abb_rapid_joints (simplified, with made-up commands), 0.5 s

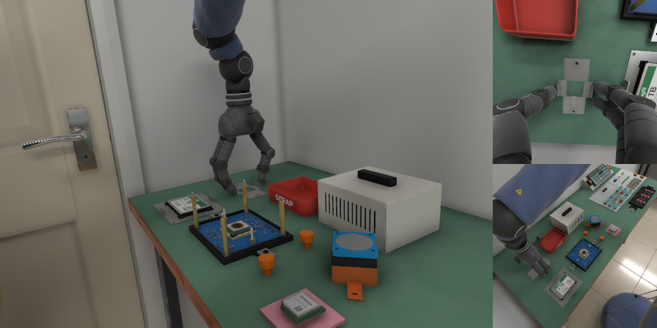R joints 121 -10 -113 91 -60 30 6, 650 295 30, 0 0 -100, -99 -12 0, 67, tips 0 -45 177, 15 44 178, -15 44 178. Torso joints 513. Camera 363 -451 277, 35 90 -25, 92 -38 -8
MoveAbsJ [121.4,-9.6,-113.1,91.5,-60.2,30.1,6.0], v10, fine, tool0;
g_MoveTo 66.6;
Set_thumb [0.0,-45.1,176.5];
Set_index [15.2,44.2,178.0];
Set_middle [-15.2,43.9,178.4];
Set_torso [513.0];

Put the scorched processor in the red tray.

MoveAbsJ [125.3,-3.1,-110.6,100.2,-61.1,30.7,8.0], v200, fine, tool0;
g_MoveTo 76.7;
Set_thumb [0.0,-50.1,176.5];
Set_index [15.2,49.2,178.0];
Set_middle [-15.2,48.9,178.4];
